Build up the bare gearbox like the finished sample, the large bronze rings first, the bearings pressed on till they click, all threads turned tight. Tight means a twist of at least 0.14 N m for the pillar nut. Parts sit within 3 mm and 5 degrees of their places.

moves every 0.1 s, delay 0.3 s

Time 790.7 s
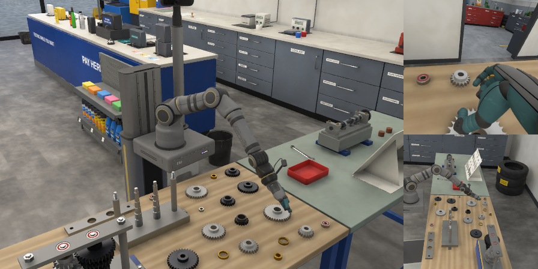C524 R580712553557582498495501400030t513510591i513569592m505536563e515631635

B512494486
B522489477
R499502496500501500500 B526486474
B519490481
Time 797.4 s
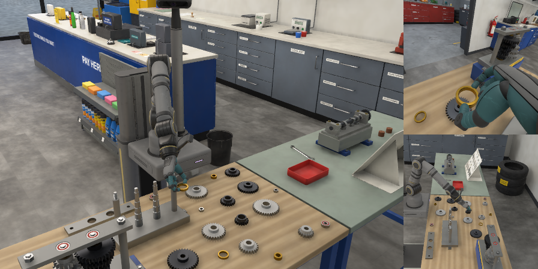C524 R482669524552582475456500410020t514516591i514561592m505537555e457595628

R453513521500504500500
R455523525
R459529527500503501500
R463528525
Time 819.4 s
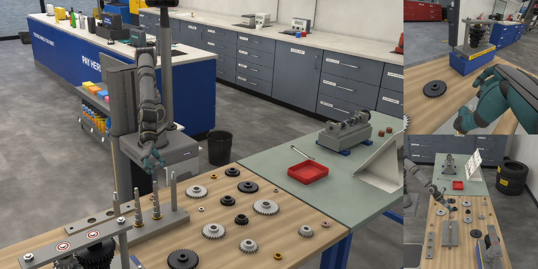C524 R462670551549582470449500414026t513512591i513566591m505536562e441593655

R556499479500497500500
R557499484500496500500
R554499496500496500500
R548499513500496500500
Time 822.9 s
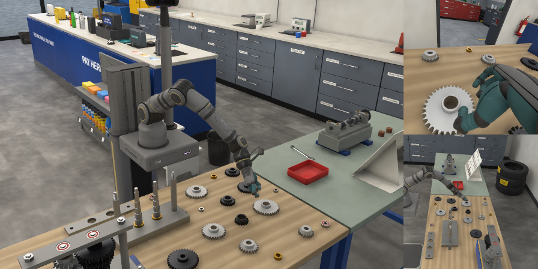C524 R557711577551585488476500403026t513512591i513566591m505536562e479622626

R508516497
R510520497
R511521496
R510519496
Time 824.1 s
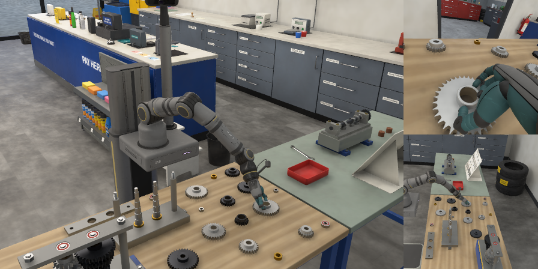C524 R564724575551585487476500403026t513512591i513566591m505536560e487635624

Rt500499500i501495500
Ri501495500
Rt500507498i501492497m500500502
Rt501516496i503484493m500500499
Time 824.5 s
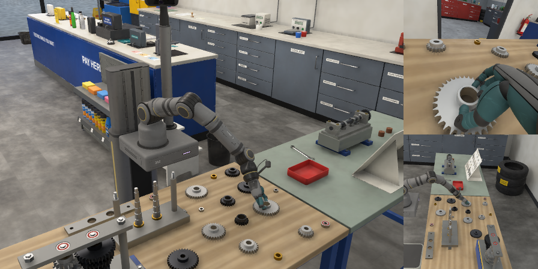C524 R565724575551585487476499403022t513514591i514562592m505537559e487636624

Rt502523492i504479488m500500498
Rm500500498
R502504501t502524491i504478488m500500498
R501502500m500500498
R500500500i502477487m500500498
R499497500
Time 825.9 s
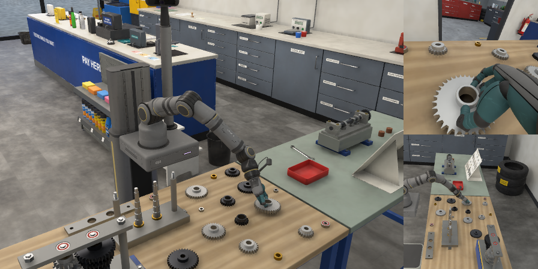C524 R565721575551585488476500403020t511516592i514560592m505538553e486634624

hold
R494492501
R488485502
R478474504500501500500
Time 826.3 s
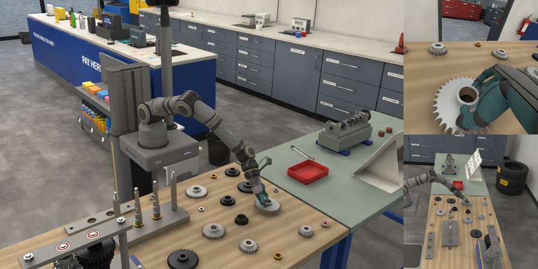C524 R565721575551585488476500403020t512516592i514560592m505538553e486633624

R470462505500502500500
R462454507e468455509
R458449508500502500500
R455449508500503500500
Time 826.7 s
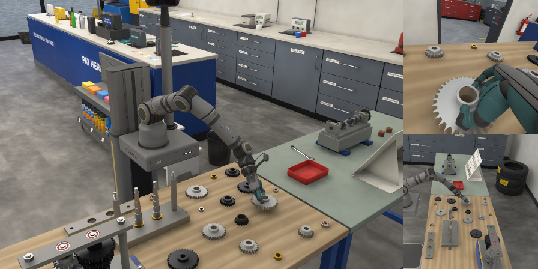C524 R561715576551585487476500403020t512517592i514560593m505538553e484628625

R455448508500503500500
R455448508500503501500
R456448508500502501500
R456448508500503501500
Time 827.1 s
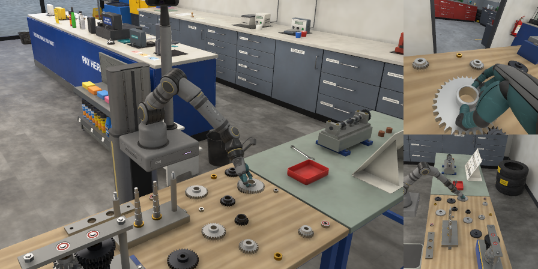C524 R546698579552584486473500404020t512517592i514560593m505538553e471612630

R455449508500503500500
R455453505501503500500
R453459500501503500500
R451470491500503500500
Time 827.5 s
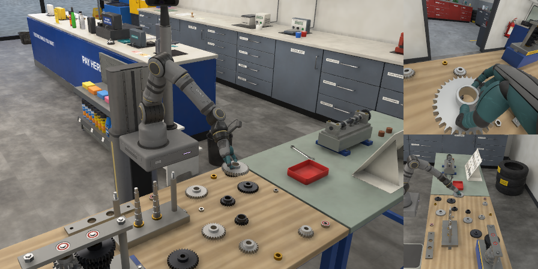C524 R531680582551585484470500405020t512517592i514560593m505538553e458598644

R448481482500504500500
R445492474500505501500
R443498469500505501500
R442502467500505500500
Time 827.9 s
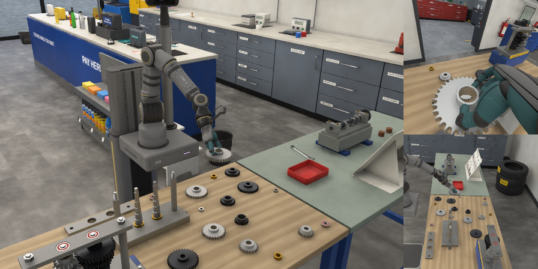C524 R514667581550585482467500406020t513517592i514560593m505538553e448592662

R442502466500505500500
R443503466500505500500
R443503466500506500500
R443503467500506500500
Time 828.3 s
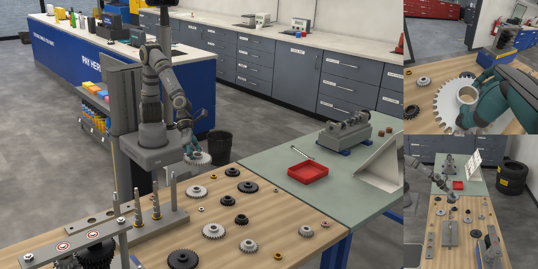C524 R494667570549585480461500408020t513517592i514560593m505538553e445592666

R442503467499505500500
R442502467499505501500
R442502467499505501500
R444502468500505501500
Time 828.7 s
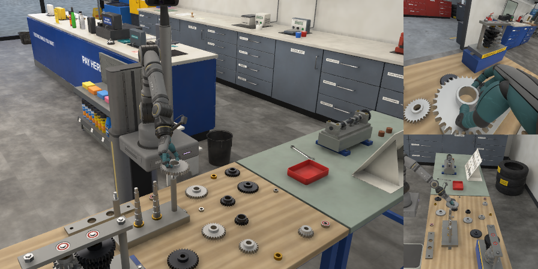C524 R473669557548585477455501411020t513517592i514560593m505538553e444592660

R449502471500504500500
R459501477500503500500
R470500483499502500500t505523489
R484499491
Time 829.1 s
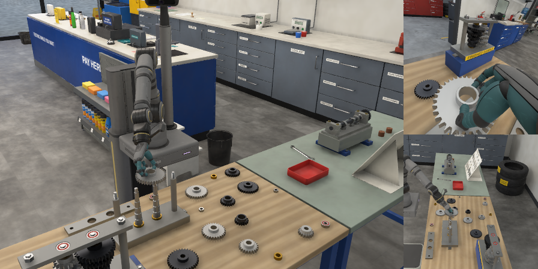C524 R453671545545585474449500414020t513517592i514560593m505538553e442594651

R493498497499501500500
hold
hold
hold
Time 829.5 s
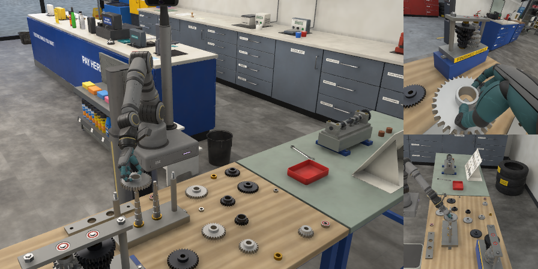C524 R443672539545585472447500415020t514517592i514560593m505538553e438596645

R500498500
hold
R500499500
R500501500
R500505501
R499510501
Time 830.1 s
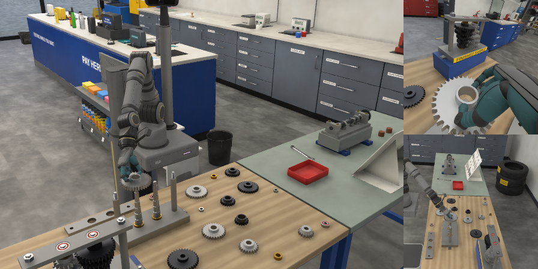C524 R443672539545585472447500415020t514516592i514560593m505538553e437596645

R499516501
R499522500
R500527500
R500531500
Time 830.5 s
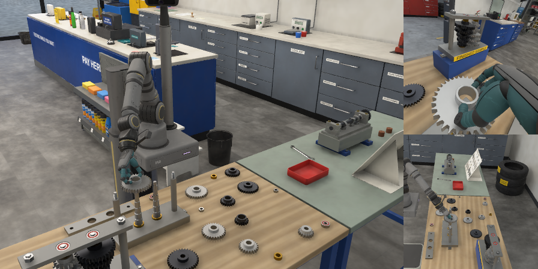C524 R443674539545585471447500415020t515516592i514560593m505538553e437596644

R500535501t502523488i505477487
R499537501
R500537501
R500536501
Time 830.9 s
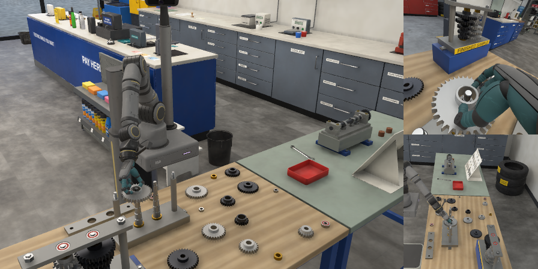C524 R443685539545585472447500415020t515516592i514560593m505538553e431599639

R500533501
R499528501
R500522500
R500516501
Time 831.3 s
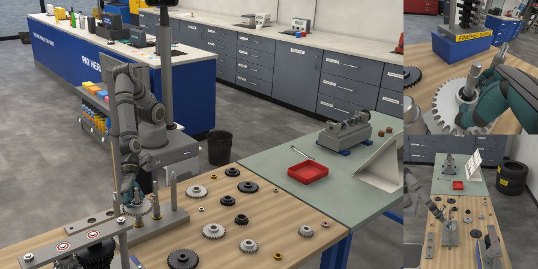C524 R443700539545585472447500415020t514517592i514561593m505538553e423606632

R500513501
R500511501
R500510500
R500510501
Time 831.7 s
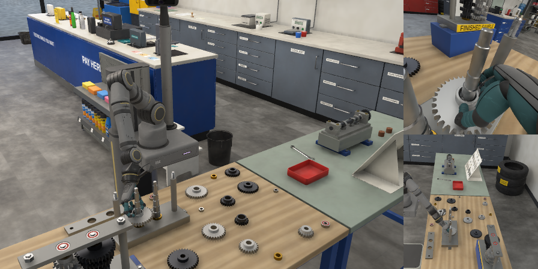C524 R443708539545585472447500415020t514517592i514561593m505538553e418612627

R500508501
R500506501
R500502500
hold
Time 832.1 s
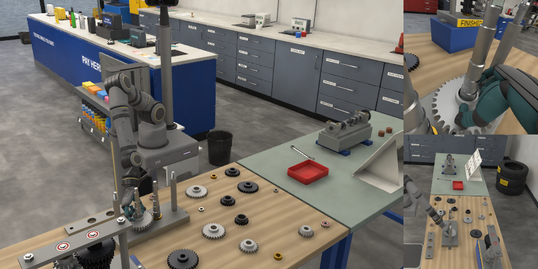C524 R443713539545585471447500415020t514517592i514561593m505538553e416615624

R500499500501500500500
hold
hold
hold
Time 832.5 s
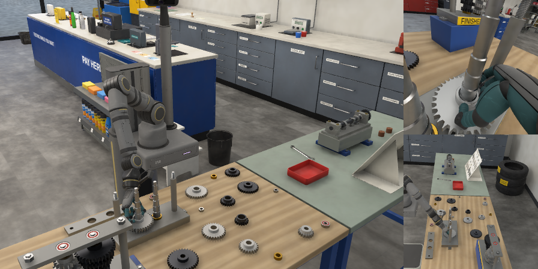C524 R443714539545585471447499415020t514517592i514561593m505538553e415616623

R500501500t500512496i502487495
Rt500499500i500499500
Ri500501500
Rt500498500i500502500
Rt500498500i500503500
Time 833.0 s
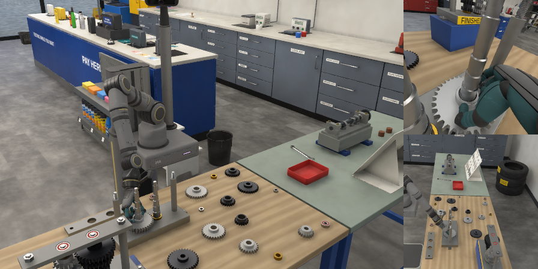C524 R443714539545585472447500415020t514517592i514561593m505538553e416616623

Rt499497500i499503500
Rt498493499i499509499m500499503
Rt498495499i499509498m500500505
Ri499508498m500500505
Rt499499499i500503499m500500505
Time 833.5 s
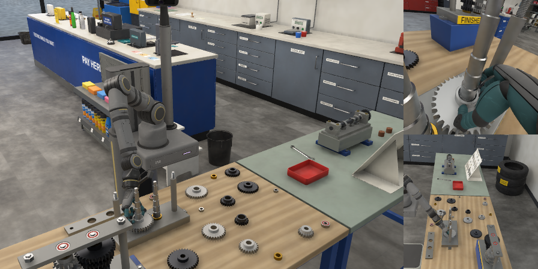C524 R442714539545585472447500415025t514513592i513564593m505538553e416616623

R500498501i500499500m500500504
R498495502t500500499i500497500m500499504
R494487504
R488477507t501500500i500498500
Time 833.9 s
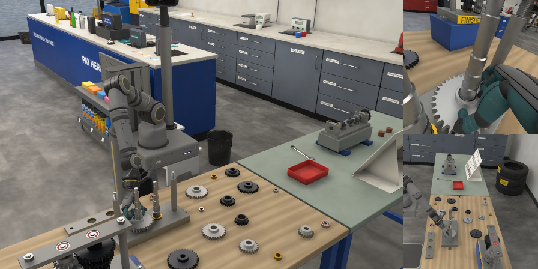C524 R442714539545585472447500415033t512509591i512572591m505537559e416616623

R482465511t501502500
R477455514t501506499i501494499m500500499
R478449514t500502500i500498500m500500501
R484447509t500506499i501494499m500500499
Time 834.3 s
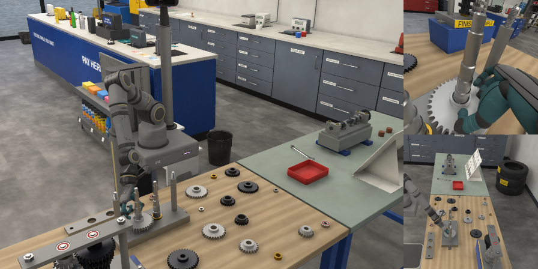C524 R440709541545585472447500415031t513510591i513569591m505536562e416613626

R496447501t500499500i500500501m500500501
R510447491
R522448483500499500500
R529448478
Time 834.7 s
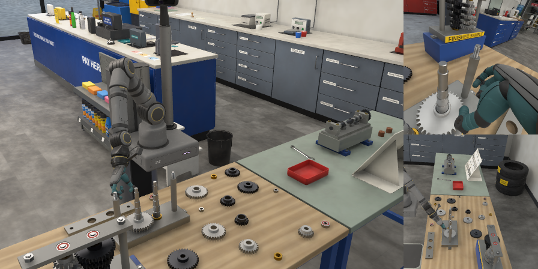C524 R432691546545585472447500415024t513514590i513565591m505536562e418602640

R534454479
R538465483500499500500
R542483491
R547502499500499500500
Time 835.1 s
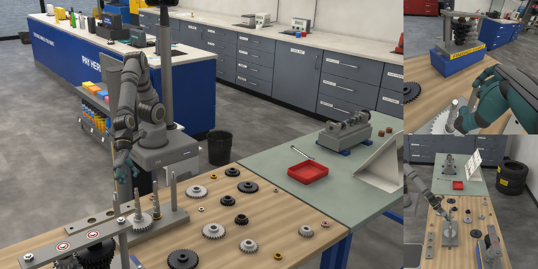C524 R440672540545585472447500415026t513513590i513566592m505536563e432597645

R551517506500499500500
R554527510500498500500
R556532512
R557533513
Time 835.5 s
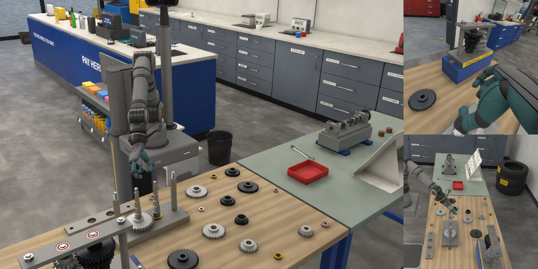C524 R455667537545585473448500414026t513512590i513566592m505536563e441596645

R557533514500499500500
R556532514500498500500
R556531513499498500500
R556531513
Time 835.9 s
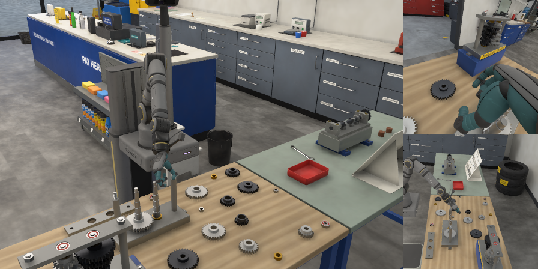C524 R475678542546585474450501414026t513512590i513566592m505536563e452597643

R556532513499499500500
R556533513500498500500
R555533513
R555533514500498500500
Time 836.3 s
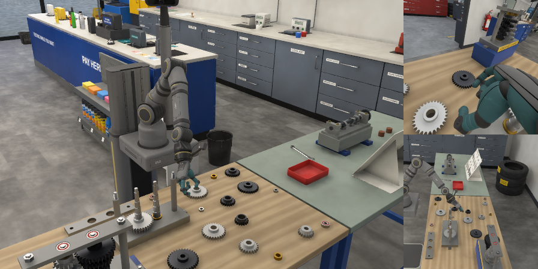C524 R495690547546585474452500413026t513512590i513566592m505536563e471603644

R553531513
R549529512
R540524510500499500500
R529518508
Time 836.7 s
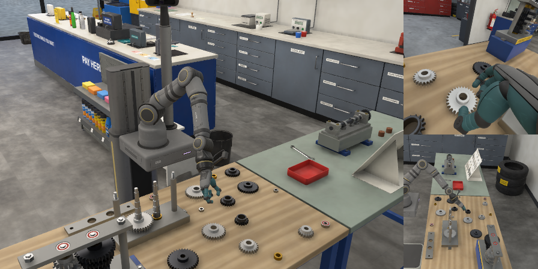C524 R515702552547585475453500412026t513512590i513566592m505536563e488614648

R517511504
hold
R502501500
hold
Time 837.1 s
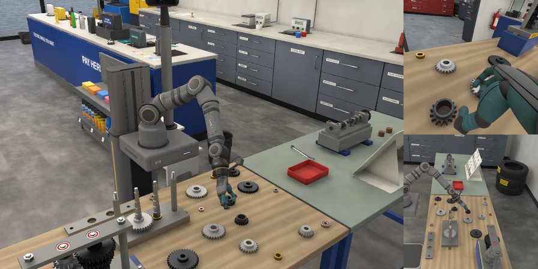C524 R529710556547585476454500411026t513512590i513566592m505536563e497625651

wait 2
R501503499500502500500
R504507499500505500500
R508513499500509499500
R512517499500512499500e513527505
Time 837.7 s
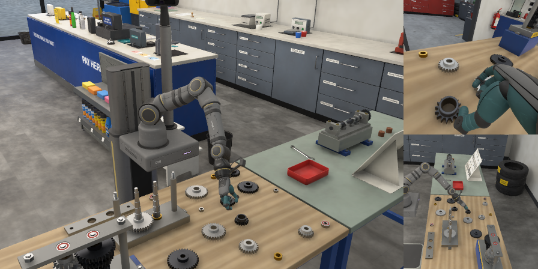C524 R531711556547585476454500411026t513512590i513566592m505536563e498627652

R513520498500512500500
R513521496500509500500
R510519495500505500500
R508516495
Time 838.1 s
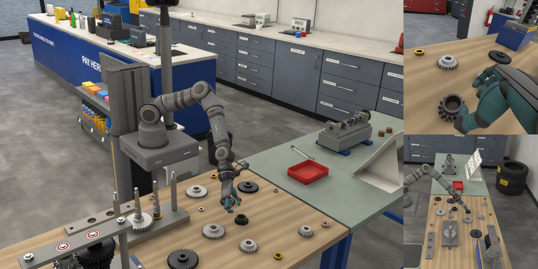C524 R533715556545585472446500416026t513512590i513566592m505536563e502633653

R505512495
R504508496
R502504498
R501504499
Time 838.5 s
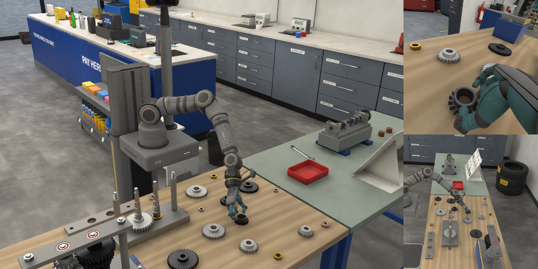C524 R537722554542585468439500421026t513512590i513566592m505536563e504642652

Rt500502500i500497500
Rt500504500i500495500
hold
Rt501503500i501495500
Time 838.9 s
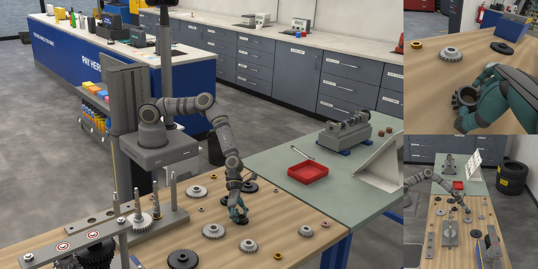C524 R538724553542585468439500421026t513512590i513566592m505536561e505644651

Rt500498500i500499500
Rt500502500i500497499m500500501
Rt500506499i501494498m500500499
Rt500509498i501491496m500500498
R501503500i501492497m500500498
R501500500t501510498i502490497m500500498
